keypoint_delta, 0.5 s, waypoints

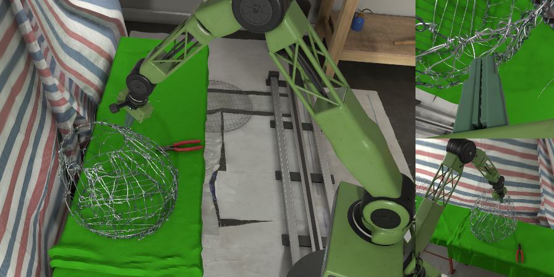R -184 1090 1148, -26 96 13, -76 -29 59, 0. Camera 1408, 6 70 71, 100 -8 0

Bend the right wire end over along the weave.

R504510501499501497499501498
